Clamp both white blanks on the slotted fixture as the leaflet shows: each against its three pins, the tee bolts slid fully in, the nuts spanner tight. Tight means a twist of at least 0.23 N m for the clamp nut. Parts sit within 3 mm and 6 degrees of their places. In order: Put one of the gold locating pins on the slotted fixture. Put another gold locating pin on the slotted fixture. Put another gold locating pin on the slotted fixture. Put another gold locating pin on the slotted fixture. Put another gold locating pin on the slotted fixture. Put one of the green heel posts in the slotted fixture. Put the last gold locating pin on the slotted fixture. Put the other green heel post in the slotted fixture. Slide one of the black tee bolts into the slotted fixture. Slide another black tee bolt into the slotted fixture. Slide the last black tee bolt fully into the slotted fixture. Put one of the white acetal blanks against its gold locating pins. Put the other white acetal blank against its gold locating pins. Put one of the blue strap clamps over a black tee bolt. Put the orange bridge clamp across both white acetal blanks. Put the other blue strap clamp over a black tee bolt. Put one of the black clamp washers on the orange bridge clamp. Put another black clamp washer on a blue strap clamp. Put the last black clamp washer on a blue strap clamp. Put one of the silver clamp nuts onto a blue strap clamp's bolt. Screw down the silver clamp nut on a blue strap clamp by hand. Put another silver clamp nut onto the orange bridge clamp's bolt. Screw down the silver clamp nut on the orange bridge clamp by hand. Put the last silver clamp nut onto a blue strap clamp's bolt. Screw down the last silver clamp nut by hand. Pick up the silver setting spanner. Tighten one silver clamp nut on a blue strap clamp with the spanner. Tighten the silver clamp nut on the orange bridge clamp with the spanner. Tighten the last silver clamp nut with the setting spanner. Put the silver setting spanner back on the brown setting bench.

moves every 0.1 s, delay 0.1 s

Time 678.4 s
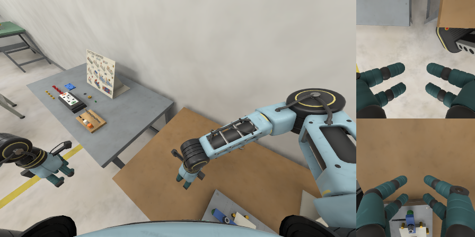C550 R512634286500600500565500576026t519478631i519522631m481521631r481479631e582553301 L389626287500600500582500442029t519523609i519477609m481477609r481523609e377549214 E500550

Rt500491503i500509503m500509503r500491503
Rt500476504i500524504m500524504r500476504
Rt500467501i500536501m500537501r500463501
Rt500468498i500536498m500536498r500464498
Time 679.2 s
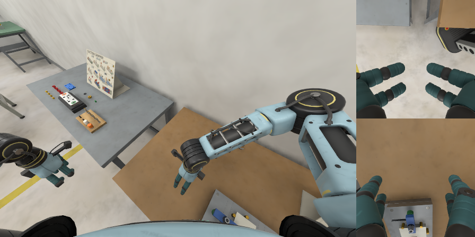C550 R512634286500600500565500576111t518435631i519564632m481565632r481435632e583553301 L389626287500600500582500442029t519523609i519477609m481477609r481523609e377549214 E500550

R502500500t500509500i500493500m500492500r500507500
R505500503t500512500i500489500m500488500r500511500
R510500507t500512500i500489500r500511500
R515499512t500511499i500490499m500490499r500510499
R520499517500499500500t500512497i500490499m500490499r500510499
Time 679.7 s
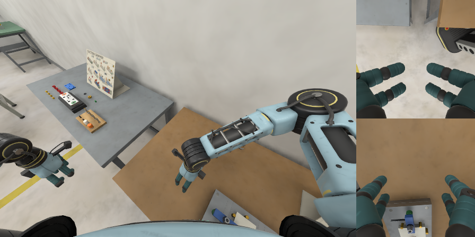C550 R513634286500600500565500576097t518444631i519558632m481557632r481442632e584552300 L389626287500600500582500442029t519523609i519477609m481477609r481523609e377549214 E500550

R525500522t500512492i500489497m500489497r500510498
R530500527500499500500t500517484i500488490m500488490r500511491
R536500531500499500500t500515484i500485484m500484484r500514485
R540500536t500511488i500485484m500485484r500516484
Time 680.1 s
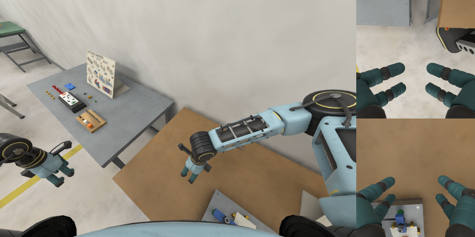C550 R519634292500600500565500576069t518459626i519545630m481545630r481454630e591551297 L389626287500600500582500442029t519523609i519477609m481477609r481523609e377549214 E500550

R544500540501498500500t500508492i500488487m500488487r500513486e533492478
R546500542t500507496i500491491m500492491r500509490e528492479
R547500543t500503498i500492495m500493495r500508494
R548499544500499499500t500502500i500498498m500498498r500502498
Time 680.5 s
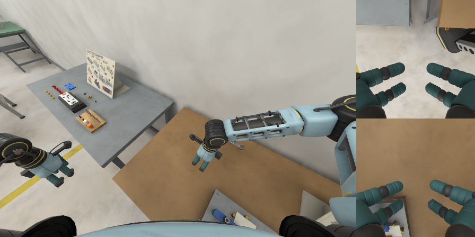C550 R532634305499600500564501577034t518476610i519527612m481527612r481473612e602549291 L389626287500600500582500442029t519523609i519477609m481477609r481523609e377549214 E500550

R548500544500498499500t500501500i500497499m500497499r500503499
R548501544t500502500i500497499m500498499r500501499
R548503544501498500500t500501500i500498500r500502500
R548505543i500499500m500499500r500502500
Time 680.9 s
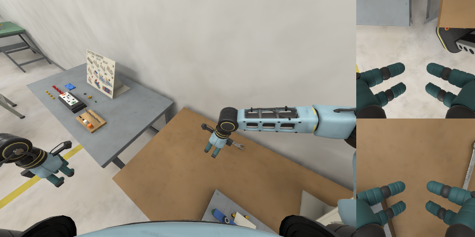C550 R547634319500600499562501578028t518478609i519523609m481523609r481477609e608548285 L389626287500600500582500442029t519523609i519477609m481477609r481523609e377549214 E500550

R547509543501499500500
R547513542501499500500e500506501
R545519541501498499500e495508505
R542524539e491511509
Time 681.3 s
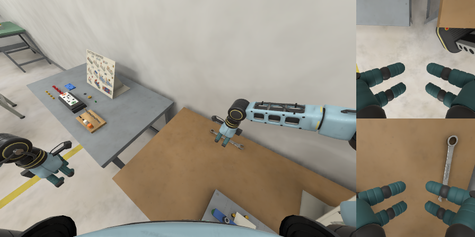C550 R561637333499600499561501579026t518479609i519522609m481522609r481479609e610550283 L389626287500600500582500442029t519523609i519477609m481477609r481523609e377549214 E500550

R537531534501498499500e488515511
R531535528
R522538520
R515538513501499500500
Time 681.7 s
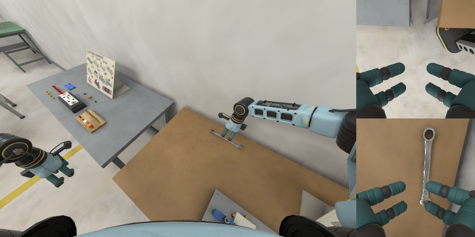C550 R574646344500600499560501580026t518479609i519522609m481522609r481479609e607554286 L389626286500600500582501442029t519523609i519477609m481477609r481523609e377549214 E500550

R509535507
R504530503
R502523501
R500517499
